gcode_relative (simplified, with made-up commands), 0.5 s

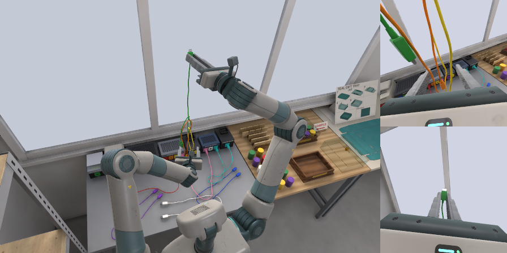R 515 -185 899, 99 12 1, 12 -97 -23, 17. L 542 -206 340, 80 -46 -38, -50 -87 0, 80. Base. Camera -183 212 1348, 61 -35 -71, -47 -88 3

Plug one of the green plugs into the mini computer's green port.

T1 G91 G1 X0.0 Y0.0 Z0.0 A0.0 B0.0 C0.0 S0.0
T2 G91 G1 X1.2 Y2.1 Z0.8 A0.2 B0.0 C0.0 S39.6
